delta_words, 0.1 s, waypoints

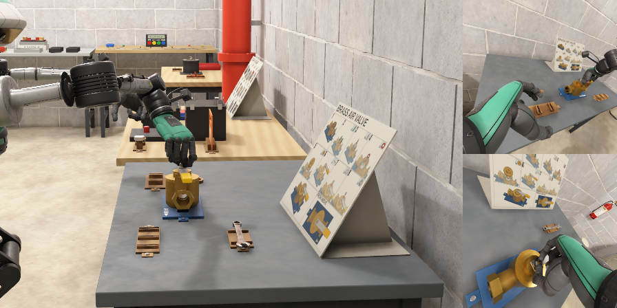R -123 429 1874, 0 100 0, 66 0 -75, 2, tips 18 34 106, 19 57 108, 7 45 63, -10 43 56, -22 42 51. L -299 361 2244, 0 59 -80, -100 -1 -1, 67, tips 15 -6 124, 23 -87 125, 6 -88 125, -10 -41 66, -21 -39 59. Base. Camera 534, 0 20 98, 100 0 0

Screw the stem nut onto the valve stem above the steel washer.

R right 1 away 1 cw 20 close 2t501507497i501493496m500500500r500501500l500500500 L near 1 tipaway 0t500500500i500500500m500500500r500500499l500500499 B501500500
